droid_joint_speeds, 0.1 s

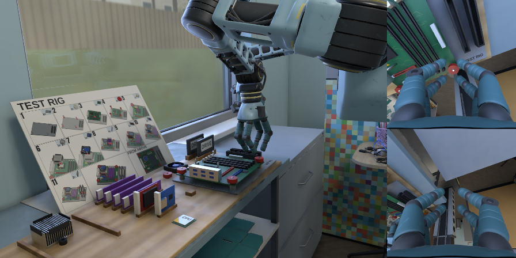R joints 100 49 -111 69 -65 97 -50, 489 -332 132, -35 14 -93, -38 -92 0, 23, tips 19 -20 131, 19 19 131, -19 19 131, -19 -19 131. L joints 107 1 -117 96 -70 64 -29, 365 -52 79, -7 2 -100, -42 -91 1, 18, tips 19 17 131, 19 -17 131, -19 -17 131, -19 16 131. Torso joints 676. Base. Camera -4 783 342, 56 -80 -22, -82 -56 -5

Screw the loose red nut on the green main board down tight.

[0.00, 0.00, 0.00, 0.00, 0.00, 0.00, 0.00, 0.79, 0.000, 0.000, 0.000, 0.000, 0.000, 0.000, 0.000, 0.000, 0.000, 0.000, 0.000, 0.000, 0.15, -0.01, -0.15, 0.10, 0.11, -0.32, 1.97, 0.84, 0.000, 0.000, 0.000, 0.000, 0.000, 0.000, 0.000, 0.000, 0.000, 0.000, 0.000, 0.000, 0.000, 0.000, 0.000, 0.00]
